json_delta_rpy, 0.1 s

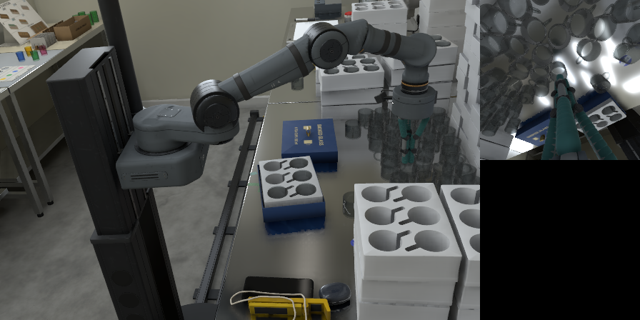R 694 69 120, -1 1 -100, 6 -100 -1, 2. Base. Camera 376 -1042 796, -11 86 -50, 99 6 -11

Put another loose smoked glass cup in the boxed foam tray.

{"arm": {"position": {"x": -3.0, "y": 2.9, "z": -18.1}, "grip": 0.00}}
